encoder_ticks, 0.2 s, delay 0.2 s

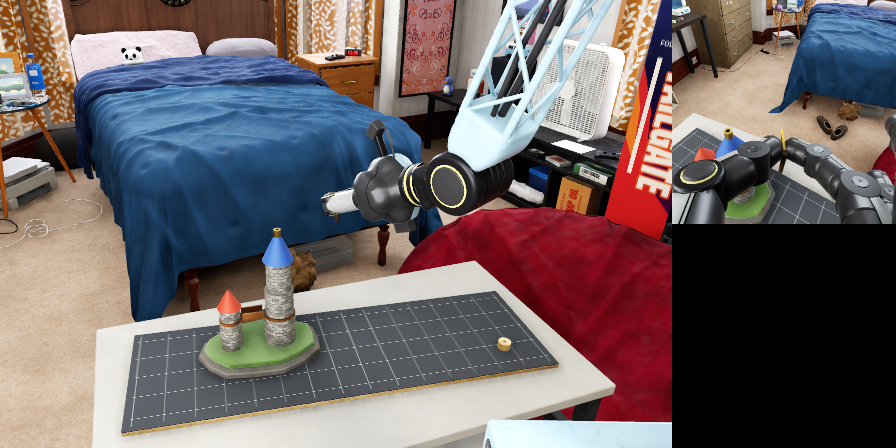R joints -31 20 0 138 -11 -42 93, 618 374 329, 70 57 -43, 64 -77 3, 0, tips 0 -12 175, 30 99 175, 0 8 178, -30 95 176. Torso joints 562. Camera -224 386 706, 89 -1 -45, 0 -100 2
1700,2270,2051,3618,1923,1568,3101,0,0,-12,175,30,99,175,0,8,178,-30,95,176,562

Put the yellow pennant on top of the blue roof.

1818,2298,2110,3540,1520,1590,3277,0,0,-4,172,30,99,175,0,-4,172,-30,95,176,562
